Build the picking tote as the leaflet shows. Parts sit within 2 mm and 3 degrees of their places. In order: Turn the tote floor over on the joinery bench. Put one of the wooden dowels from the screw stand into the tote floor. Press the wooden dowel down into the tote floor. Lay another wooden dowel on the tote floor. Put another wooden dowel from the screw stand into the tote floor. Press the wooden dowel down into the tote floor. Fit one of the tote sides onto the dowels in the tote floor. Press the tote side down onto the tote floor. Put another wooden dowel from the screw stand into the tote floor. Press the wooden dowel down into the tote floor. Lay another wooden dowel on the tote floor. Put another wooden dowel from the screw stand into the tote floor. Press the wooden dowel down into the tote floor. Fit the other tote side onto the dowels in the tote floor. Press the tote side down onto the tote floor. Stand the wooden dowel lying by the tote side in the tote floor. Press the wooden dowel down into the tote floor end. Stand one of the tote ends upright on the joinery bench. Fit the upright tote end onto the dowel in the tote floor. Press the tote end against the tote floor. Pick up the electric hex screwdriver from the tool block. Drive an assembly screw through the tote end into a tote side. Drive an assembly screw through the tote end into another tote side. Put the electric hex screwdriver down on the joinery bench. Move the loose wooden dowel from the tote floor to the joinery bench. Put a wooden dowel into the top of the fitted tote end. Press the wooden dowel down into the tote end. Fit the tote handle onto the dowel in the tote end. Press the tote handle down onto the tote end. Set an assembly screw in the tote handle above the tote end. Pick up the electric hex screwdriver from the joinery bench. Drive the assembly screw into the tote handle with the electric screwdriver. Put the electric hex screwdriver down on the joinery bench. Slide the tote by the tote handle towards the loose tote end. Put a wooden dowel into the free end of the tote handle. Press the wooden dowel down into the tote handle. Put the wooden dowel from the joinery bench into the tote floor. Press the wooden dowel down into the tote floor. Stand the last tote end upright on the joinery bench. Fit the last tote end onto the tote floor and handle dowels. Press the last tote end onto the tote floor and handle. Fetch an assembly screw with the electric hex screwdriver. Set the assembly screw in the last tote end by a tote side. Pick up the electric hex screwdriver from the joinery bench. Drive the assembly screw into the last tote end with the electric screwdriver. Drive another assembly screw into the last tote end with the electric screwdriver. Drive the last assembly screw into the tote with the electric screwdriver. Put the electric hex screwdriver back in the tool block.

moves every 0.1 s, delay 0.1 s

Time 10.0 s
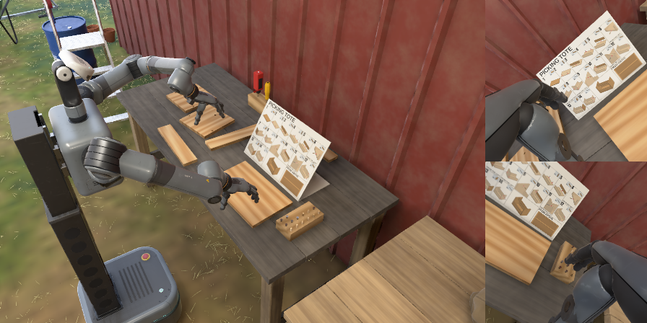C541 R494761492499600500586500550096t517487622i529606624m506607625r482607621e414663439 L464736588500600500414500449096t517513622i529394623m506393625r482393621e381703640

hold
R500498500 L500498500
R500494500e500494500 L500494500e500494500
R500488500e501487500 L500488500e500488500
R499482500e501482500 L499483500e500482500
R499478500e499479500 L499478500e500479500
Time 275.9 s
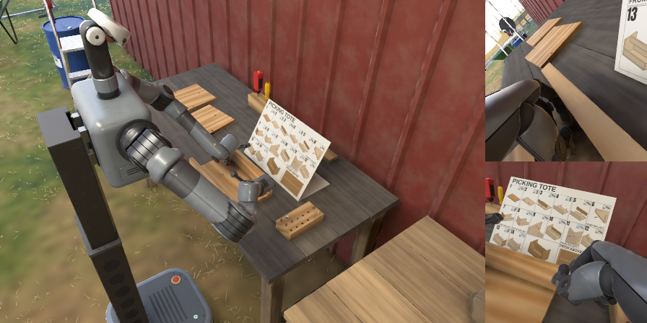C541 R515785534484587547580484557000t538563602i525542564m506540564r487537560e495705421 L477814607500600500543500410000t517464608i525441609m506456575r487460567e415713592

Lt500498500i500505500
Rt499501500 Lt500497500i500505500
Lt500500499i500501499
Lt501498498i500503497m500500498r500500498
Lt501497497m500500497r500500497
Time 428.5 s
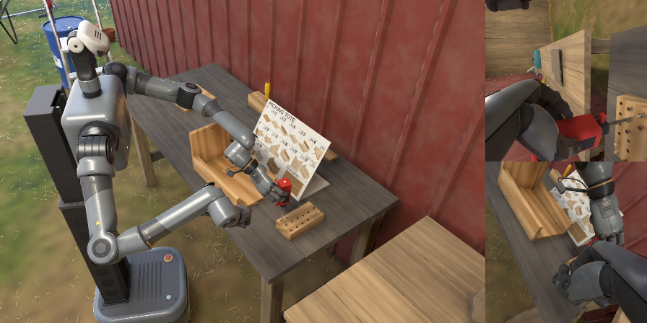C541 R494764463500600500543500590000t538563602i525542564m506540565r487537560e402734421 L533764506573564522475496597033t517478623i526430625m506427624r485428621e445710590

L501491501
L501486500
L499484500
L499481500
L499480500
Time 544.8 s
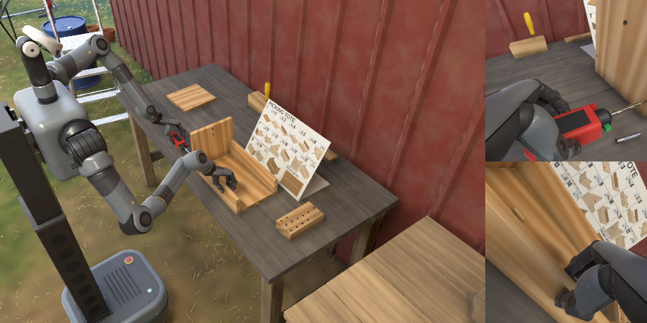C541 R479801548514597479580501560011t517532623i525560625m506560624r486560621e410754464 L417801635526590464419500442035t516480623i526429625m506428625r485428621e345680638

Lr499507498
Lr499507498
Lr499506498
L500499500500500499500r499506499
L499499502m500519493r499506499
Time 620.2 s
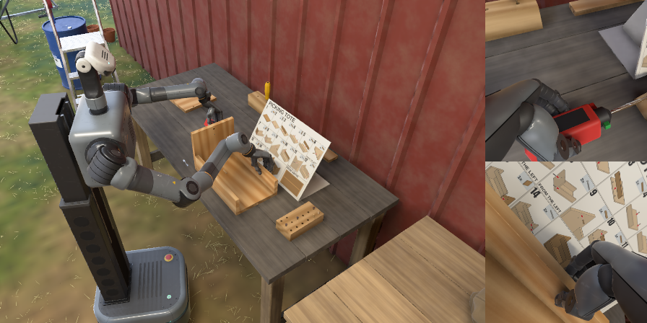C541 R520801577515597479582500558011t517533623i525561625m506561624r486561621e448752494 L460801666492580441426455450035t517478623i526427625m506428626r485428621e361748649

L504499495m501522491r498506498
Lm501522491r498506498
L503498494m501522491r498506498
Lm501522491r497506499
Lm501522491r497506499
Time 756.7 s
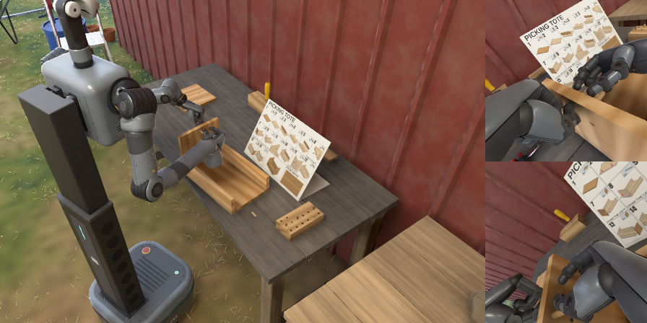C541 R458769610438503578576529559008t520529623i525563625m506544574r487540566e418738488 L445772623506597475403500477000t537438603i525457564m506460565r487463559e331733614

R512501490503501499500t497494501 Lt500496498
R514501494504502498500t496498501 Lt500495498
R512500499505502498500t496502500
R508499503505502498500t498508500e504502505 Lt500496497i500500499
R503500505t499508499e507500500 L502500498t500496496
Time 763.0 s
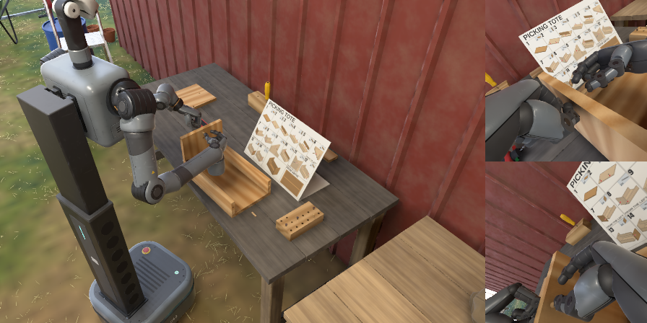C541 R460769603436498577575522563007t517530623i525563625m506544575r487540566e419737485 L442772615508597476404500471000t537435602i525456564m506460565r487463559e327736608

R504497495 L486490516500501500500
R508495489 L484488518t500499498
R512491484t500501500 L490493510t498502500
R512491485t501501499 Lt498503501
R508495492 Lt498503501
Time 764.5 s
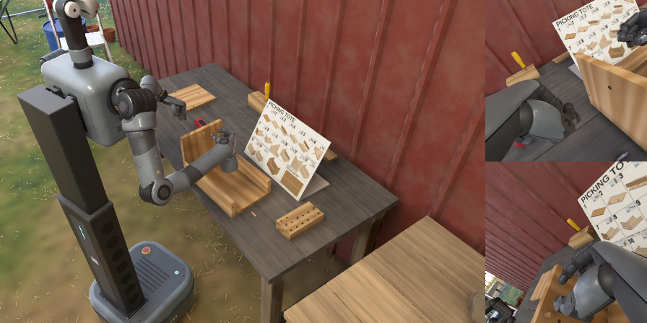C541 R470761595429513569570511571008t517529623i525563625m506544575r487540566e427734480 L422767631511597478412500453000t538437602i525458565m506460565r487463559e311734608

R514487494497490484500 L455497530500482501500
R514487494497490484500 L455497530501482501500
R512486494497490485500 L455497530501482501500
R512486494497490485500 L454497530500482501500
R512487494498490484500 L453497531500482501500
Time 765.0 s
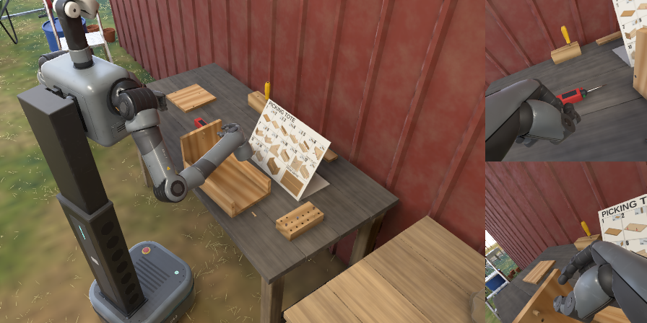C541 R477755591425539553556496583008t517529623i525563625m506544575r487540566e440730478 L397765647517597483433499426000t538437602i525458565m506460565r487463559e294730597

R512487494497489484500 L454497530501482501500
R512487494497490485500 L455498530501482501500
R512487494497490485500 L456497530500482501500
R512487494497490485500 L455497530500482501500
R511487494497490485500 L455497530501482501500
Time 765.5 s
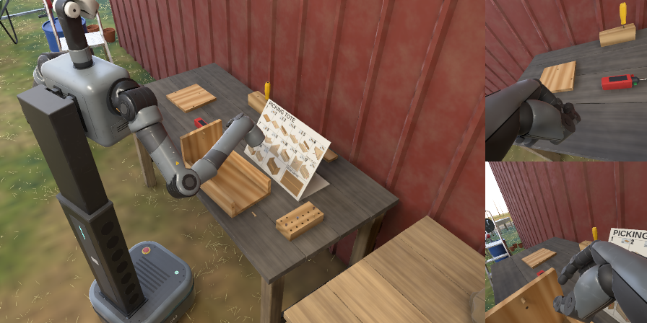C541 R483749587431563536536486592008t517529623i525563625m506544575r487540566e451725478 L372763664521597490462499408000t538437602i525458565m506460565r487463559e284726588

R511487494497490484500 L455498530501482501500
R511487494497489484500 L455497530500482501500
R511488494497489485500 L455497529500482502500
R511488494497490485500 L455497530501482502500
R511487494497490484500 L455497530501482501500
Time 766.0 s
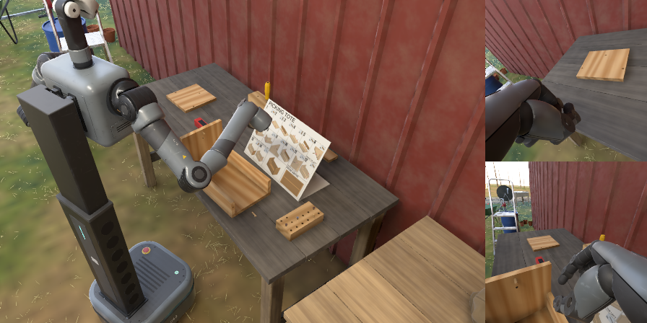C541 R490743583447582520513484598008t517529623i525563625m506544575r487540566e461718479 L346762680521598498495499400000t538437602i525458565m506460565r487463559e283725583

R510487494497490484500 L455497530501482501500
R510488494497490485500 L458497528501482501500e502500508
R511488494497490485500 L473498519500488501500
R510488494497490485500 L491499507
R510489493497490485500
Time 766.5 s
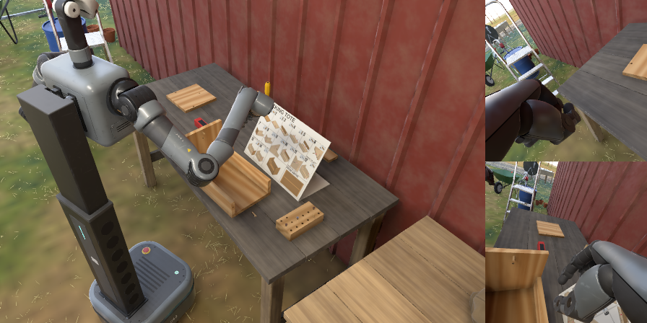C541 R497736579472596508489489599008t517529623i525563625m506544575r487540566e468711479 L326761693520598504523499403000t538437602i525458565m506460565r487463559e283726586

R510489492497490484500 L501499499
R510488493497490484500
R509489494497490485500
R506493496498493491500
R502498499499498497500
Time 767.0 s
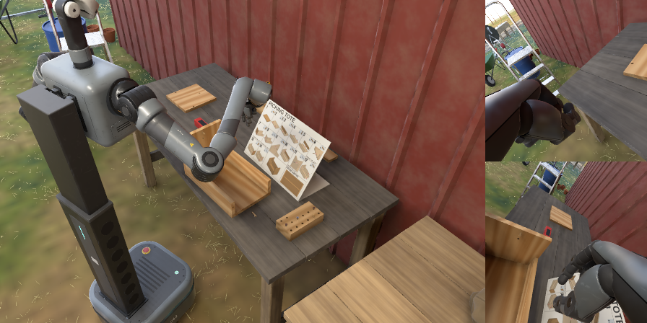C541 R503731575500600500469500595008t517529623i525563625m506544575r487540566e473703478 L326760693520598504523500403000t538437602i525458565m506460565r487463559e283726586

hold
hold
R500500499
B505500503
B515500508
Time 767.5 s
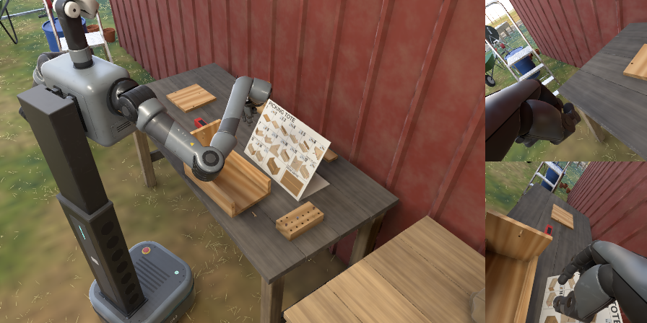C541 R504731575500600500469500595008t517529623i525563625m506544575r487540566e473703478 L327760693520598504523500403000t538437602i525458565m506460565r487463559e283726586

B528500515
B539501521
R503503507 L503503505 B548501526
B555501528
R500500502 L499501501 B560502530
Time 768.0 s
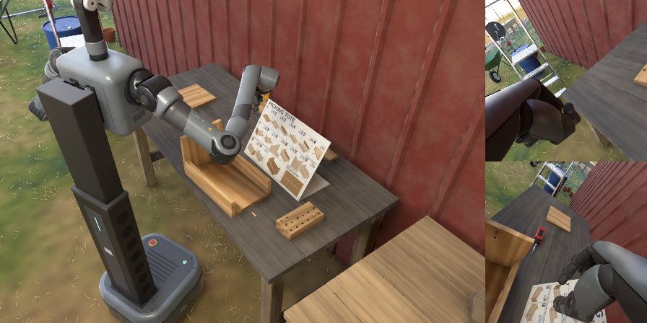C541 R511731601500600500462500593008t517529623i525563625m506544575r487540566e485703498 L327760706520598506529500404000t538437602i525458565m506460565r487463559e290726595

B564502533
B565502533
B564502531
B560502531
B554502527
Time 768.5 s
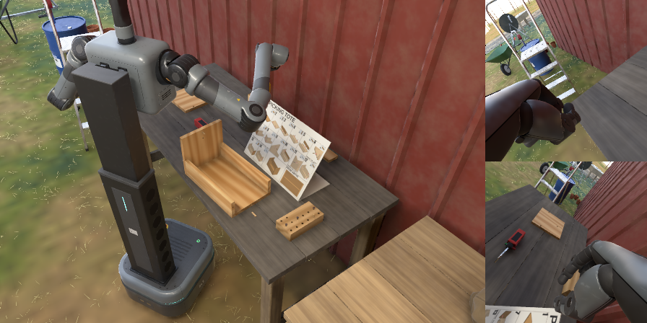C541 R521731648500600500451500587008t517529623i525563625m506544575r487540566e507703542 L324760730519598508541500409000t538437602i525458565m506460565r487463559e301726614

B547501523
B538501518
R499498496 L500498498 B527501513
B515500507
hold
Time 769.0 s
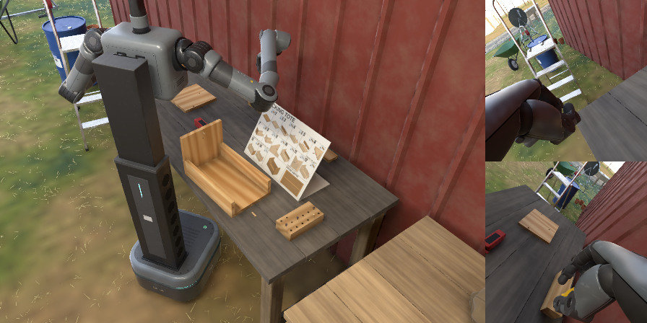C541 R523731678500600499445501583008t517529623i525563625m506544575r487540566e519703574 L321761744518598509548499412000t538437602i525458565m506460565r487463559e308726628

B500500494
B499500488
R500500499 B500500479
B500500472
L502501502 B501500465
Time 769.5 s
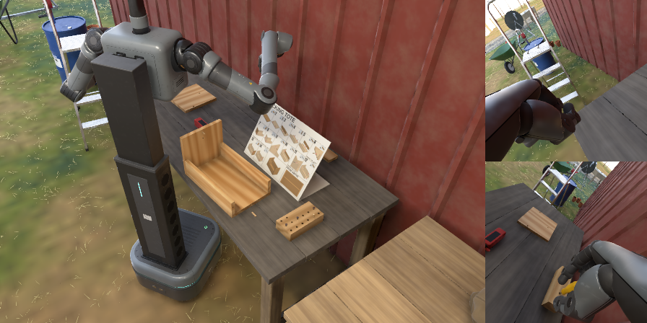C541 R526730671500600500448500586008t517529623i525563625m506544575r487540566e519703571 L328760747519598509544500410000t538437602i525458565m506460565r487463559e309726632

R501500499 B500500459
L501499499 B500500453
B500500447
R500500499 B500500442
B500500436
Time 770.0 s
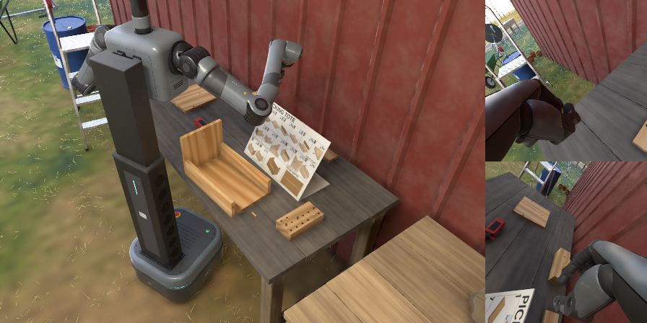C541 R538730648500600500464500593008t517529623i525563625m506544575r487540566e513703552 L355760757520598506528500404000t538437602i525458565m506460565r487463559e316726646

L501501501 B500500431
B500500427
B500500424
R500499498 L500499499 B500500421
B500500418
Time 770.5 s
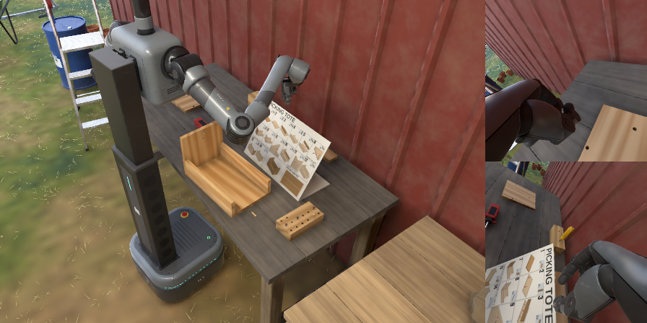C541 R547731604500600500494500600008t517529623i525563625m506544575r487540566e493703518 L405760763520598499498500400000t538437602i525458565m506460565r487463559e337726671

B500500417
B500500416
B500500416
B500500416
B500500417
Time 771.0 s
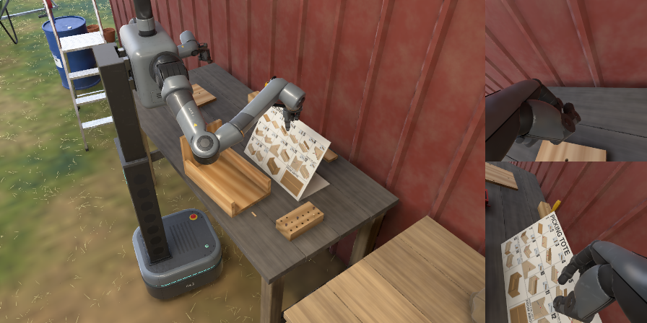C541 R543731563500600500522500598008t517529623i525563625m506544575r487540566e470703497 L452760755519598493470500405000t538437602i525458565m506460565r487463559e357726684

B500500419
B500500421
B500500424
B500500428
B500500433
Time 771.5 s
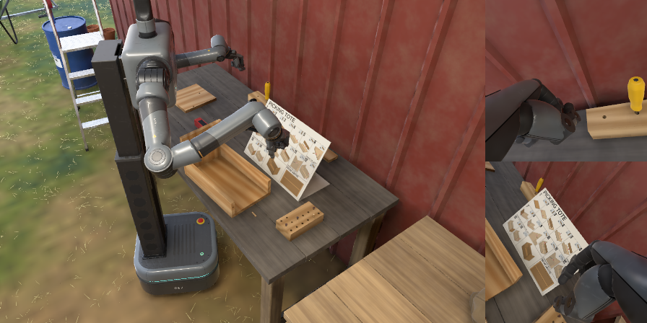C541 R526731522500600500550500587008t517529623i525563625m506544575r487540566e436703481 L497760732516598488443500418000t538437602i525458565m506460565r487463559e385726693

R500500501 B500500437
B500500443
L499500501 B500500449
B500500455
B500501461
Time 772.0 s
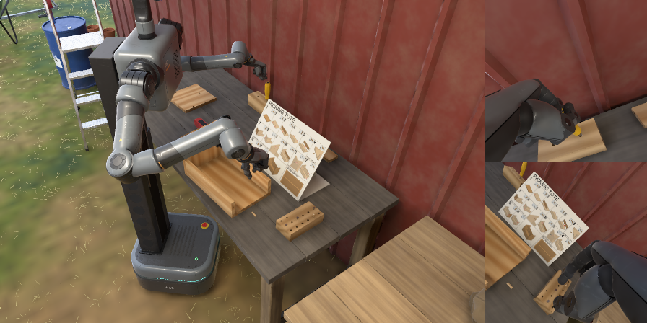C541 R507731496500600500568500573008t517529623i525563625m506544575r487540566e409703475 L524760708513598485426500433000t538437602i525458565m506460565r487463559e408726694

R500500501 B500501468
B500501475
L500500501 B500501482
R501499501 B500501489
L499500502
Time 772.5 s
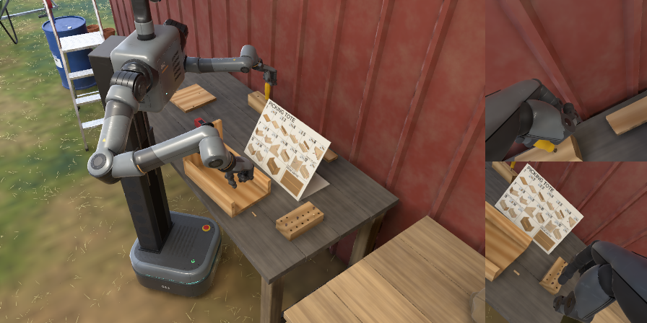C541 R496731485500600500575500566008t517529623i525563625m506544575r487540566e394703475 L534760695512598484420500441000t538437602i525458565m506460565r487463559e419726692

hold
hold
hold
L500500499
hold
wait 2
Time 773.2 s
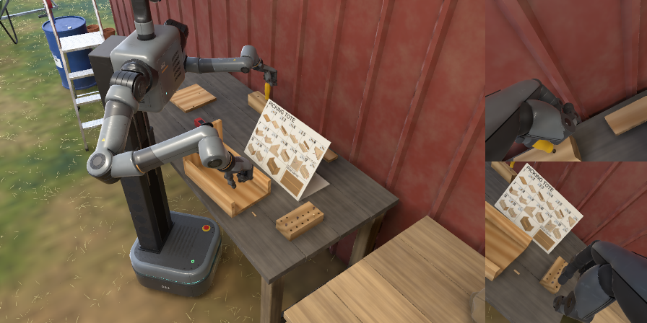C541 R496731485500600500575500566008t517529623i525563625m506544575r487540566e394703475 L534760695512598483419500441000t538437602i525458565m506460565r487463559e419726692

Le499492510
L500500501e499479524
Le500469532
L499500501e502464532
Le505462530
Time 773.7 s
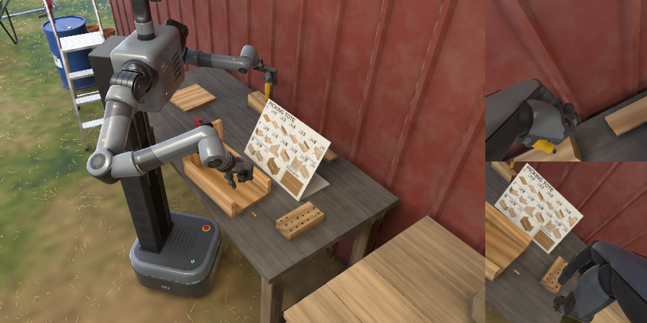C541 R496731485500600500575500566008t517529623i525563625m506544575r487540566e394703475 L534760695512598484419500441000t538437602i525458565m506460565r487463559e419718701

Le507462527
L500500501e510461523
Le512460520
Le514460517
L500499501e516460514
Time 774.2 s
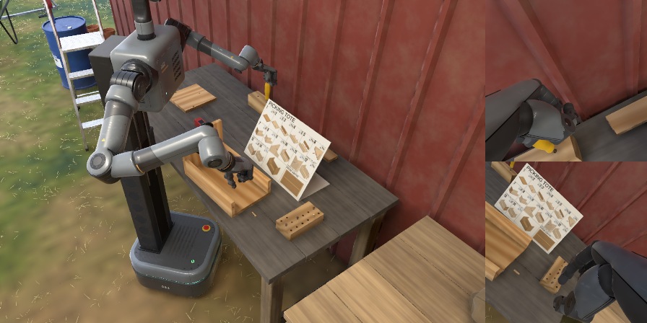C541 R496731485500600500575500566008t517529623i525563625m506544575r487540566e394703475 L534760695512598483419500441000t538437602i525458565m506460565r487463559e423697714

Le516459511
L500500500500499500500e520461507
Le520463504
L500499501e521463502
Le519466499
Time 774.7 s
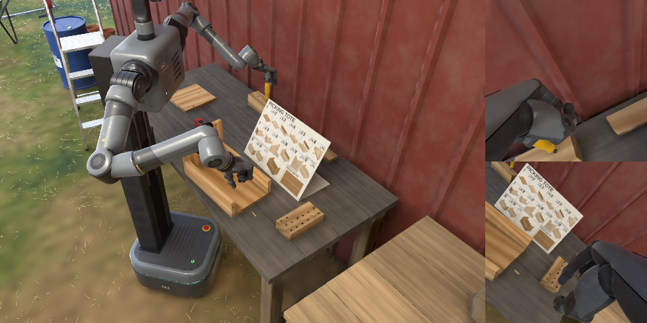C541 R496731485500600500575500566008t517529623i525563625m506544575r487540566e394703475 L534761694512598483420499440000t538437602i525458565m506460565r487463559e433675720

Le513479498
hold
hold
hold
hold
Li500501501
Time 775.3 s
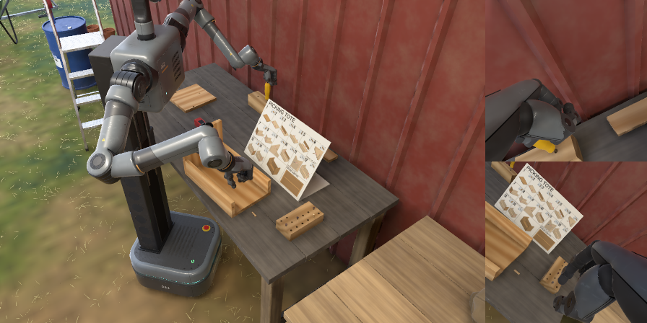C541 R496731485500600500575500566008t517529623i525563625m506544575r487540566e394703475 L534760695512598483420499441000t538437602i525458565m506460565r487463559e438666719

Lt498506506i499505514m500501505r500500501
Lt496527519i499497542m500499524r501505514
Lt487555522i502465558m500469553r500486548
Lt483561512i505434546m500446552r497455560
Lt485546500i505442518m500437531r495430543
Lt490526496m500464509r496448515
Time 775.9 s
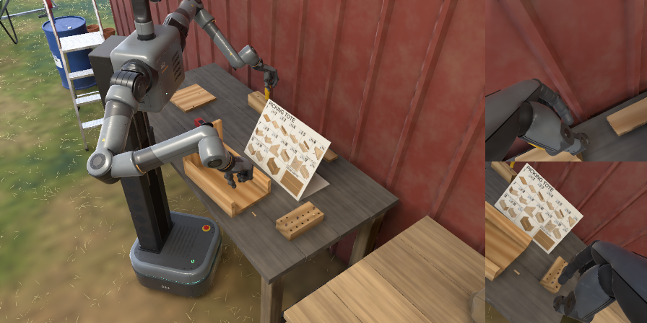C541 R496731485500600500575500566008t517529623i525563625m506544575r487540566e394703475 L534760695512598483420499441039t527487626i526428625m506435617r487452608e438666719

Li501489497m500481499
Lr499488497
Lm500495499
hold
L501501499t499491502i499506502m500503500r500502500
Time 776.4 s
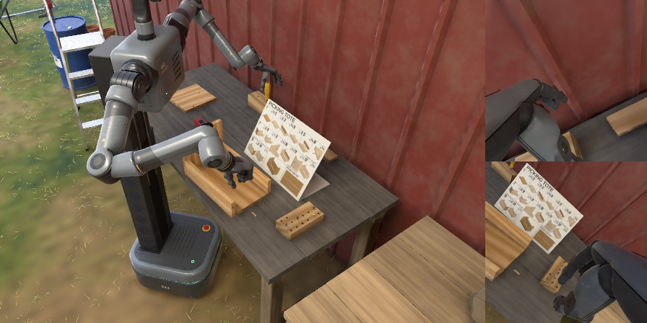C541 R496731485500600500575500566008t517529623i525563625m506544575r487540566e394703475 L534760695512598483420499441096t517513622i529395623m506394624r482395621e438666719

Re501500500 L511506495t499490502i499510502m500509500r501508500e504518500
L523512489500501500500t500490502i499506501m500501500r501508500e511537497
L531516484500502500500t500498500i500501500m500501500r500503500e516543494
L534520481500502500500t500499500i500501500m500505500r500502500e522545489
L535522481500502499500i500502500m500505500r500503500
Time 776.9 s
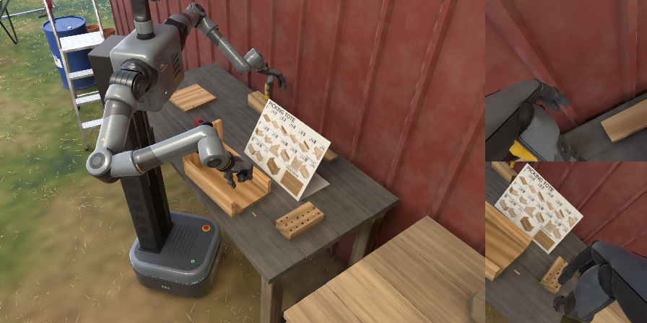C541 R495730485500600500575500566008t517529623i525563625m506544575r487540566e394703475 L543765691511598483419499442087t517503624i528402625m506397625r483401621e442679718

L531523482m500505500
L524527486500501499500t501481501i499509501m500504500
L517531490t500499500i500499500m500501500
L512535492t500504499i500498499
L509536494500500500500m500499500
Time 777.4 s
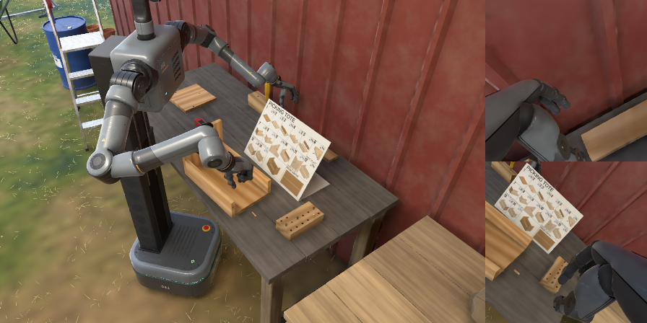C541 R495731485500600500575500566008t517529623i525563625m506544575r487540566e394703475 L558779683511598483417500444070t517493625i528408626m506405625r483404621e453700709

L508535495i500499500e510522481
L508535496e510521480
L506531496e508519481
L503518498
hold
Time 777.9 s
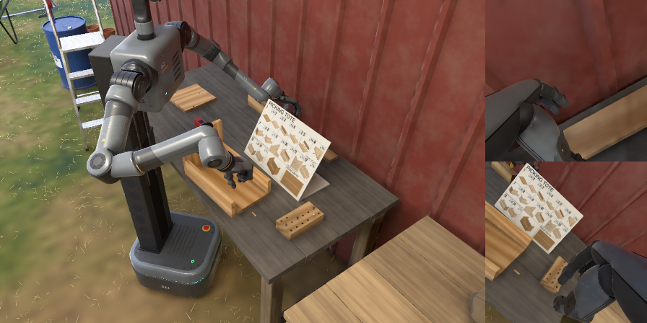C541 R496731485500600500575500566008t517529623i525563625m506544575r487540566e394703475 L562799680511598482417499444082t517502623i528404625m506404625r483404621e458713698

hold
hold
hold
L502512499
L504524498500501499500
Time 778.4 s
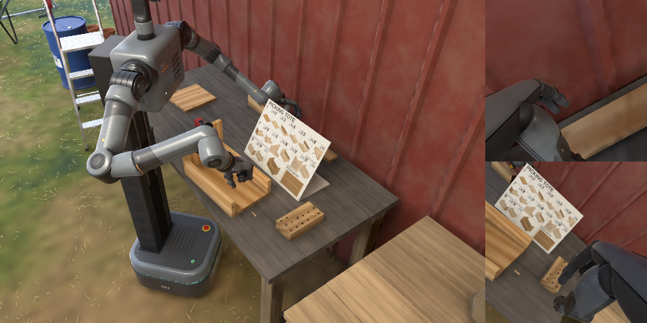C541 R495731485500600500575500566008t517529623i525563625m506544575r487540566e394703475 L563800680511598483418500443082t517503623i528404625m506404625r483404621e459714697

L503525497
L502519499
L501516500
L500514500
L500508500
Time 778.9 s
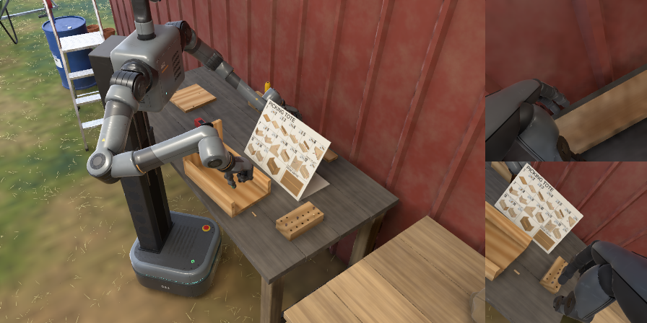C541 R496731485500600500575500566008t517529623i525563625m506544575r487540566e394703475 L564811679512598482417500444082t517503623i528404625m506404625r483404621e461720689

hold
hold
Lt500496500i500501500m500503500r500503500
Lt500494500i500504500m500505500r500505500
Lt500494500m500505500r500505500
Lt500494500i500503500m500505500r500505500
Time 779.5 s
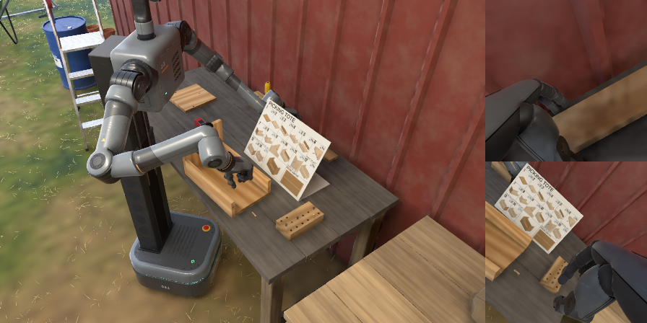C541 R495731485500600500575500566008t517529623i525563625m506544575r487540566e394703475 L564813679512598482417500444077t517499623i528406625m506406625r483407621e461721687

Lt500494500i500504500m500505500r500505500
Lt500494500m500505500r500505500
Lt500495500i500503500m500505500r500505500
Lt500495500i500503500m500505500r500505500
Lt500500501i500504500m500499500r500500501
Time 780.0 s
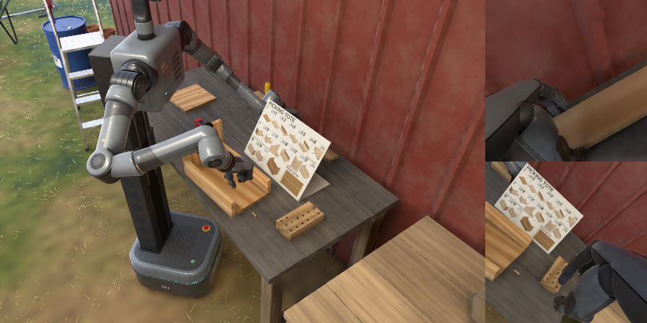C541 R495731485500600500575500566008t517529623i525563625m506544575r487540566e394703475 L564814679512598482417500444063t517492623i527411625m506414625r484414621e461721687

Lm500499500r500499500
Li500504500
Lt500493500i500502500m500503500
Lt501480498i499509500m500506499r500502500
Lt502468495i499515499m500510499r500504500
Lt502467493i499518498m500510498r500505500
Lt503467493i499519498m500512498
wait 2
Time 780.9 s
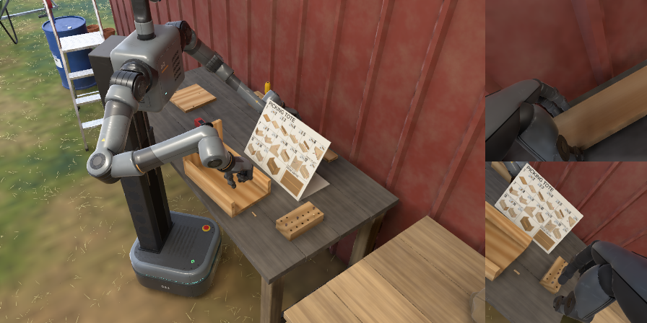C541 R495731485500600500575500566008t517529623i525563625m506544575r487540566e394703475 L564814679512598482417500444058t516489624i527415625m506414625r484414621e461721687

L499500501
L494500508
L489500517
L486500521
L486500521
L486500520
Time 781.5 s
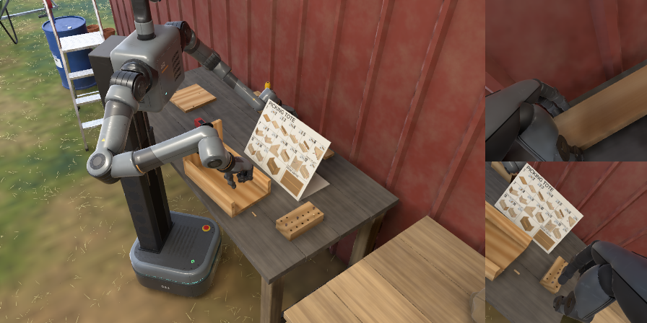C541 R495731485500600500575500566008t517529623i525563625m506544575r487540566e394703475 L559813686512598483417500444058t517489624i527415625m506414625r484414621e458720691

L487500520e491493513
L487500520e491492513
L488500519t502475496i499515499m500509499r500504500
L492500512t501491500i500505500m500503500r500501500
Lt500501500i500499500m500499500r500499500
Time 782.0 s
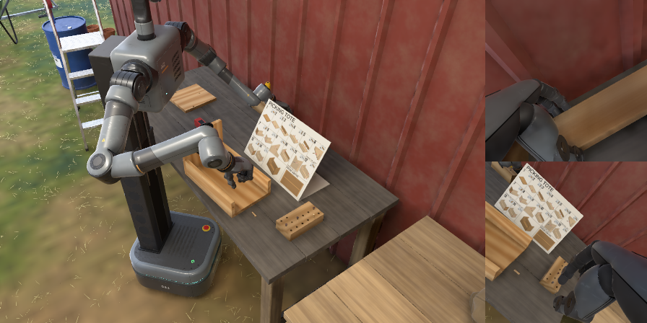C541 R496731485500600500575500566008t517529623i525563625m506544575r487540566e394703475 L552813696512598483417500444058t517489624i527415625m506414625r484415621e452717697

L499500500t500501500i500499500r500498500
Lt500501500i500498500m500498500r500497500
Lt500501500i500498500m500497500r500497500
Lt500506500i501494500m500494500r500495500
Lt500512500i501489500m500490500r499490500
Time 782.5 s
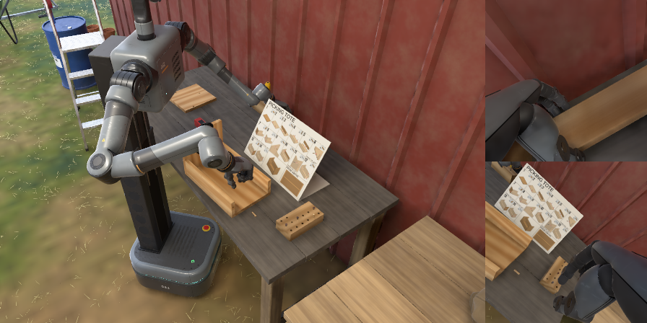C541 R496731485500600500575500566008t517529623i525563625m506544575r487540566e394703475 L552813697512598483417500444065t517493624i527412625m506411625r484411621e452717698

Lm500491500r499491500
Li500496500m500496500r500496500
Lt500501500i500501500
hold
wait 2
L501500499
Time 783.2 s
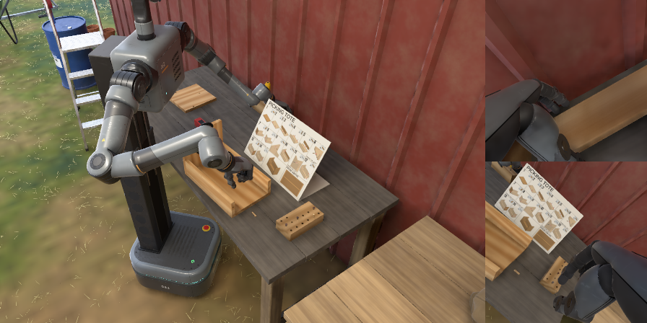C541 R495731485500600500575500566008t517529623i525563625m506544575r487540566e394703475 L552813696512598483417500444085t517504624i528403625m506403625r483403621e452717698

L504498495
L507496490
L510497485
L512498482
L513499480
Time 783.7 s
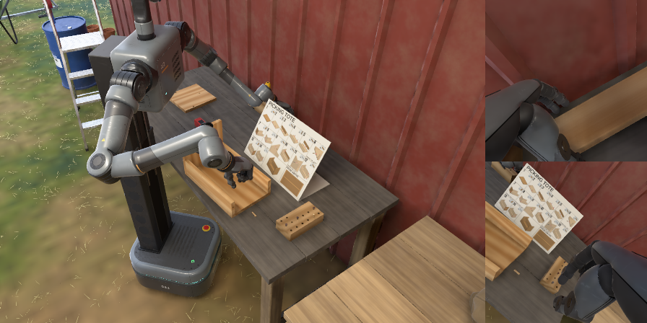C541 R495731485500600500575500566008t517529623i525563625m506544575r487540566e394703475 L556812691512598482417500444084t517504624i528403625m506403625r483403621e454717696

L514500479
L514500479
L513499480
L508499488
L502500496
